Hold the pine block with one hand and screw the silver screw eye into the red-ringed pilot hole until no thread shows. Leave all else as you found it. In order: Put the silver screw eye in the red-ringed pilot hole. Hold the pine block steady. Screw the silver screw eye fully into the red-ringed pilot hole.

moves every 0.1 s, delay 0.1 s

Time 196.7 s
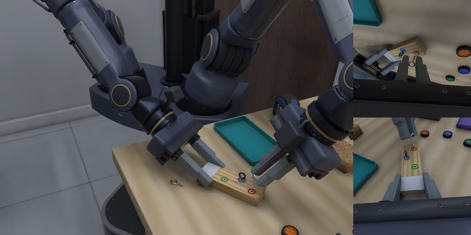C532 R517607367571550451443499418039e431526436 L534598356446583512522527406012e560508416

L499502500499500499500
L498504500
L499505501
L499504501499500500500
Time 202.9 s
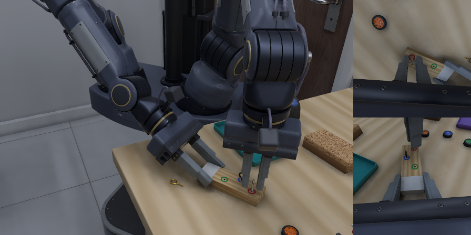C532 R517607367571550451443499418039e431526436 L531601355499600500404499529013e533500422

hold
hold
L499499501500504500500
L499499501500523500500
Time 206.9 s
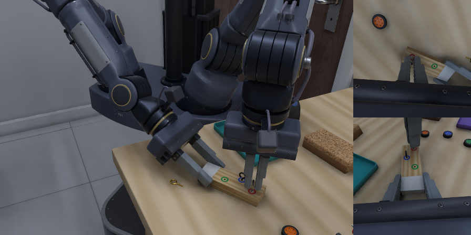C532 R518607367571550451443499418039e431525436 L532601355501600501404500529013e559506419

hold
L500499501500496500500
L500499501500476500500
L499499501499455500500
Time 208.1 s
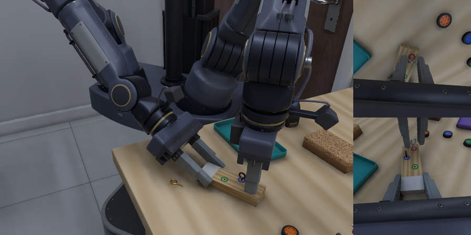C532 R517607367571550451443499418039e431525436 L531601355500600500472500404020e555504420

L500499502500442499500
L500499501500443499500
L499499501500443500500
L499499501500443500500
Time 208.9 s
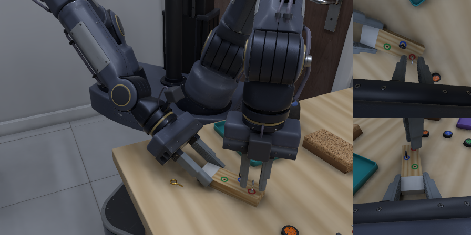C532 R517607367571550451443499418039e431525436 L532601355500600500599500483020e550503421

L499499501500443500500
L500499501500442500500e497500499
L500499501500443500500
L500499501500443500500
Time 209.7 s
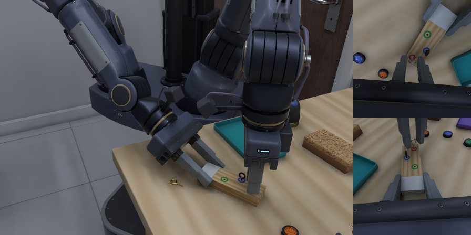C532 R517607367571550451443499418039e431526436 L532601355500600500506500600020e545502421

L499499501500443500500
L499499501500443500492
L500499501500443500500
L500499501500446500500
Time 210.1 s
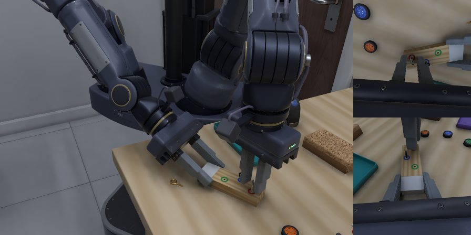C532 R517607367571550451443499418039e431526436 L531601355500600500431500572020e541501421

L500499501499467500500
L499499501499488499500
hold
hold
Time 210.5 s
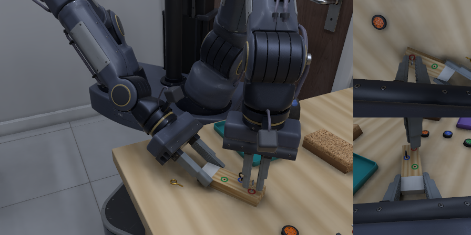C532 R517607367571550451443499418039e431526436 L532601355500600500404500528012e538501421

hold
hold
L500499502500500500488
hold
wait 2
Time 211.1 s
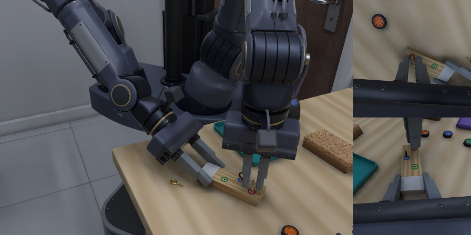C532 R517607367571550451443499418039e431526436 L532601355501600500404500528007e538501421

L499499501
hold
L499499501500513500500
L499499501500535500500
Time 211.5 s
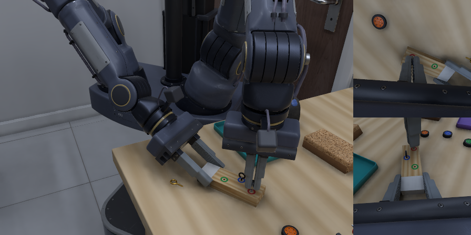C532 R517607367571550451443499418039e431525436 L532601355501600500405500530003e538501421

L500499501500551500500
L500499502500556500500
L500499501500557500500
L499499501500558500500
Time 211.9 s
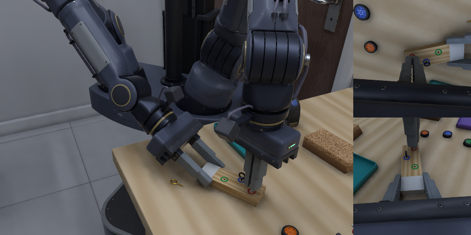C532 R517607367571550451443499418039e432525436 L532601355501600500449501586003e541501421

L499499501500556500500
L499499502500557500500
L499499502501557500500
L499499501501557500500
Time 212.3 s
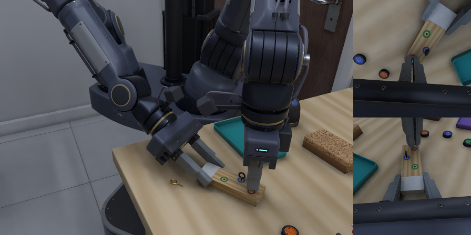C532 R517607367571550451443499418039e432525436 L532601355501600499529500596003e545502421

L499499501500558500500
L500499501500557500500
L500499502500557500500
L499500501500557500500
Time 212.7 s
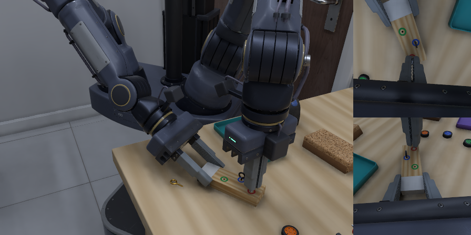C532 R517607367571550451443499418039e431525436 L532601355500600500591500542003e548502421

L499500501500557500500
L499499501500556500500
L500499502500558500500
L500499502500558500500
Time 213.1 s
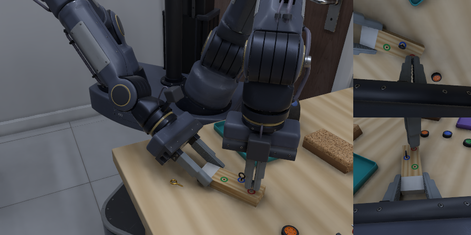C532 R517607367571550451443499418039e432525436 L531601355500600500592500461003e550503421

L499499501500558500500
L499499501500556500500
L499499501500556500500
L500499501500557500500
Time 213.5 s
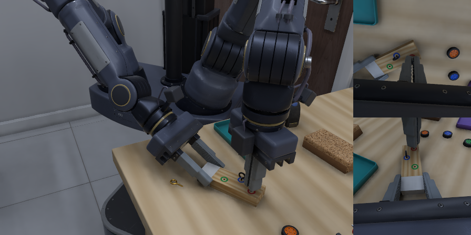C532 R517607367571550451443499418039e431525436 L531601355500600500532500405003e553504420

L500499501500557500500
L500499501500557500500
L499499502500558500500
L499499502500557500500
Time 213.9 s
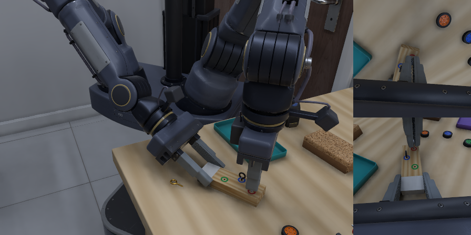C532 R517607367571550451443499418039e432525436 L532602355500600501452500413003e555505420

L499499501500558500500
L500499501500557500500
L500499501500556501500
L500499501500557501500
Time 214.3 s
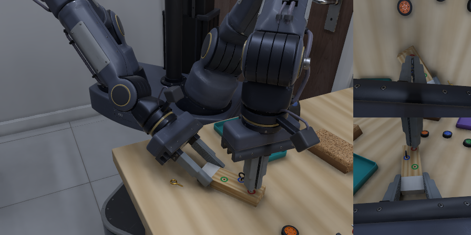C532 R517607367571550451443499418039e431525436 L532602355500600500402500478003e557506419

L499499501500545500517
L499499501500523500500
L499499502500506500500
hold
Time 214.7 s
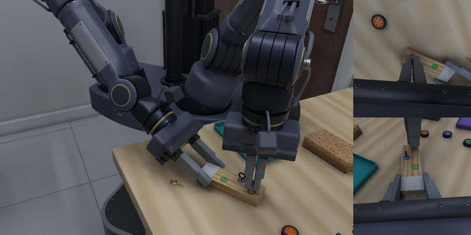C532 R517607367571550451443499418039e432525436 L532602355500600501404500529003e559507419

hold
L500499501
L500499501500487500500
L500499501500465500500
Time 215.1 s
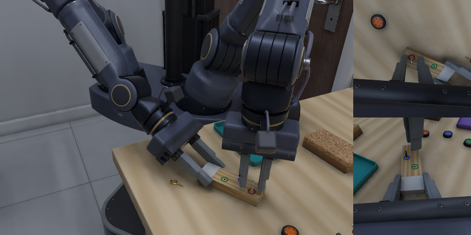C532 R517607367571550451443499418039e431526436 L531602355500600501404500527020e559507419

L500499501499449500500
L500499501499444500500
L499499501500442500500
L499499501500443500500
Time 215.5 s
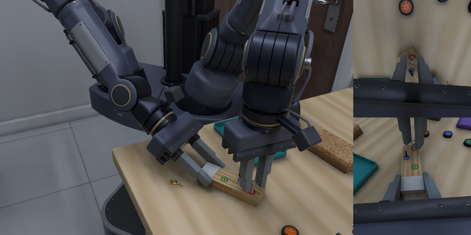C532 R517607367571550451443499418039e431526436 L531602355500600500410500456020e557506420

L500499501500444500500
L500499501500443500500
L500499501500444500500
L499499501500444500500
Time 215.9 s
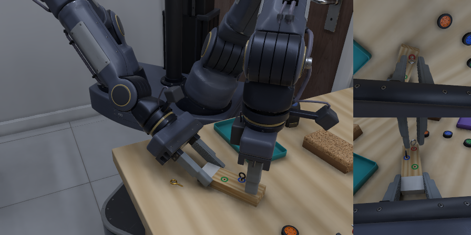C532 R517607367571550451443499418039e431526436 L532602355500600500472500404020e555505420

L499499502500443500500
L499499501500443500500
L500499501500443500500
L500499501500442500500
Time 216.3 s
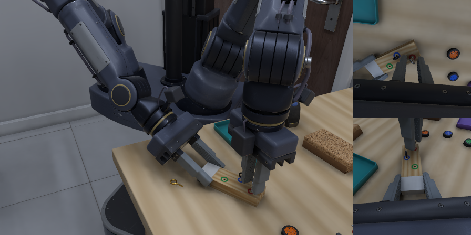C532 R517607367571550451443499418039e431526436 L531602355499600500553500415020e552504420

L500499501500443500500
L499499501500443500500e497500499
L499499501500442500500
L500499502500443500500
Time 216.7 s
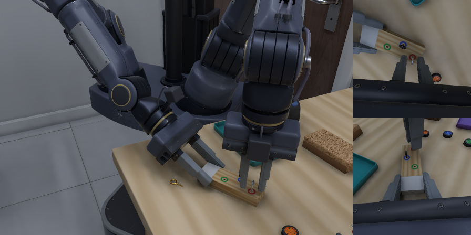C532 R517607367571550451443499418039e431526436 L531602355500600500599500483020e550503421

L499499501500444500500
L500499501500443500500
L500499501500443500500
L500499501500443500500
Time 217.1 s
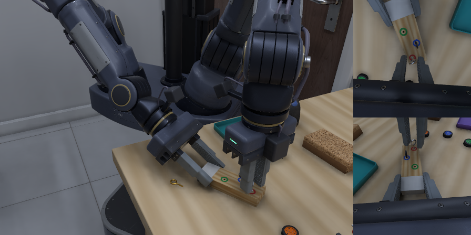C532 R517607367571550451443499418039e431526436 L532602355500600500579500562020e548502421

L499499501500443500500
L499499501499443500500
L500499501499443500500
L500499502500443500500
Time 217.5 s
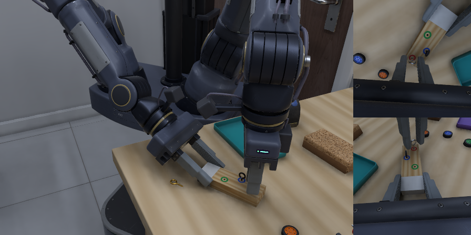C532 R517607367571550451443499418039e431526436 L531602355500600500506500600020e545502421

L500499502500444500500
L499499501500442500500
L499499501500443500492
L499499501500443500500
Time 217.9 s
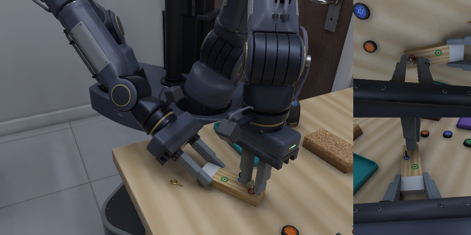C532 R517607367571550451443499418039e431526436 L531602355500600500431500572020e541501421

L500499501500455500500
L500499501500477500500
hold
hold
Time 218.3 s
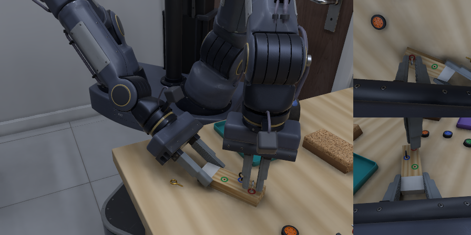C532 R517607367571550451443499418039e431526436 L532602355500600500404500528012e538501421

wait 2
L499499502500500499488
hold
L500499501
hold
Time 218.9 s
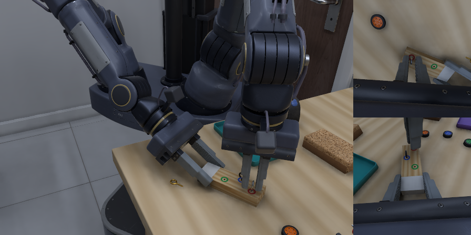C532 R517607367571550451443499418039e431526436 L531602355500600501404500529012e537501421

hold
hold
L499499501499512500500
L499499501500535500500
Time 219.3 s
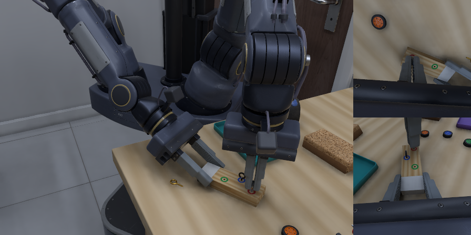C532 R517607367571550451443499418039e431526436 L532602355500600501404500529003e537501421

L500499502500551500500
L500499502500557500500
L499499501500557501500
L499499501500557500500
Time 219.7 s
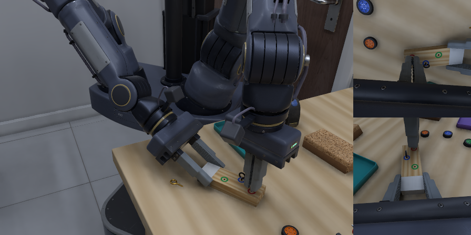C532 R517607367571550451443499418039e431525436 L532602355501600500440501580003e541501421

L499499501500557500500
L499499501500558500500
L500499501500557500500
L500499501500557500500
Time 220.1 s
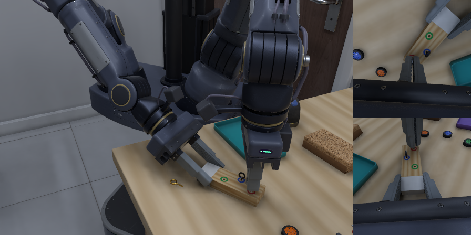C532 R517607367571550451443499418039e431525436 L531602355501600500520500598003e544502421

L500499501500557500500
L499499501500557500500
L499499501500557500500
L499499502500557500500
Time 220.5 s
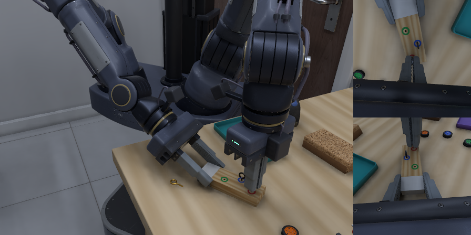C532 R517607367571550451443499418039e431525436 L532602355500600499586500551003e548502421

L500499502500557500500
L499499501500558500500
L499499501500557500500
L499499501500557500500
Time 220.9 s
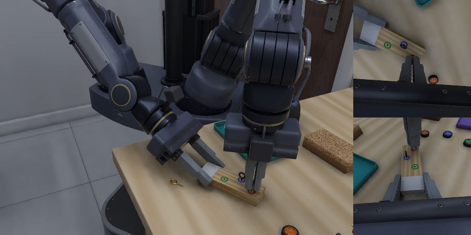C532 R517607367571550451443499418039e431525436 L532602355500600499596500471003e550503421

L500499502500557500500
L500499502500558499500
L499499501500557499500
L499500501500557500500
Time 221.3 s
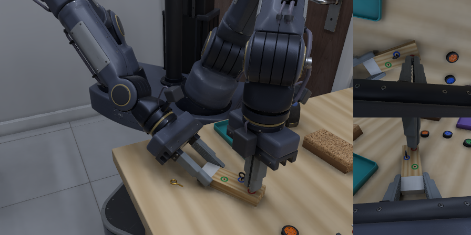C532 R517607367571550451443499418039e431525436 L532602355500600500542500409003e553504420

L499500501500557500500
L500499502500557500500
L499499502500558500500
L500499501500558500500
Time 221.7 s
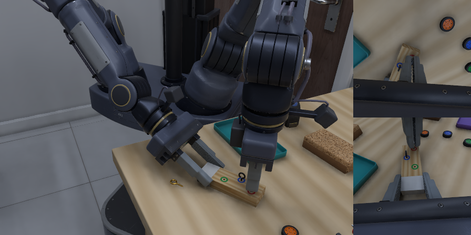C532 R517607367571550451443499418039e431525436 L531602355500600500461500408003e555505420

L499499501500558500500
L500499501500557500500
L499499502500556500500e509504498
L500499501500556500500
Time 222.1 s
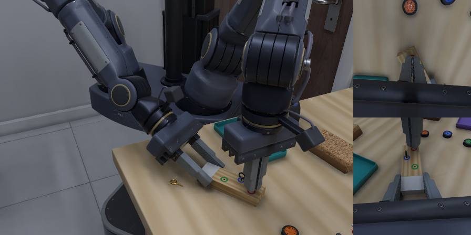C532 R517607367571550451443499418039e431525436 L531602355500600500405500469003e557506419

L500499501500544500517
L499499501500523500500
hold
hold
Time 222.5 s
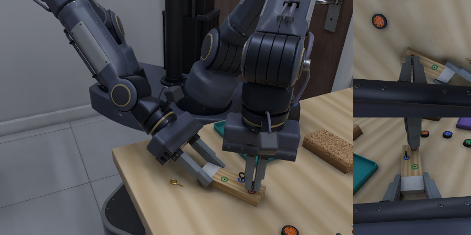C532 R517607367571550451443499418039e432525436 L531602355501600500404500528009e560507419

hold
hold
L500499501500487500500
L500499501500465500500
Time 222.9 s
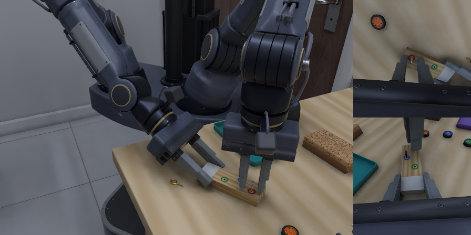C532 R517607367571550451443499418039e431526436 L531602355500600501404500527020e560507419

L500499501499449500500
L500499501499443500500
L500499501500443500500
L499499501500443500500
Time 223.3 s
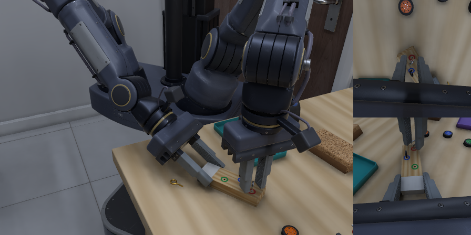C532 R517607367571550451443499418039e431526436 L531602355500600500410500457020e558506419

L499499501500442500500
L500499502500443500500
L500499501500443500500
L500499501500443500500
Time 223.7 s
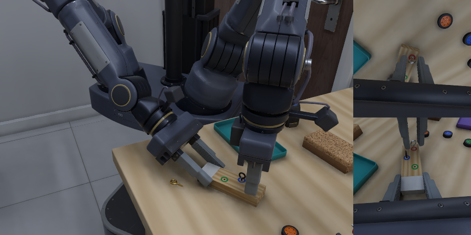C532 R517607367571550451443499418039e431526436 L532602355499600500472500404020e555505419

L499499501500443500500
L499499502500444500500
L499499501500444499500
L500499501500443499500
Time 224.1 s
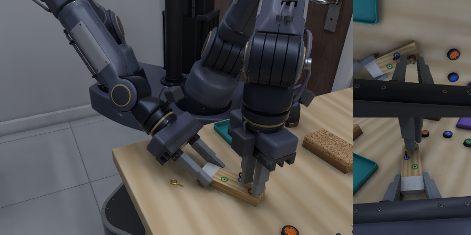C532 R517607367571550451443499418039e431526436 L531602355499600500553500415020e553504420

L500499501500443500500
L500499501500443500500
L500499501500443500500
L499499501500442500500
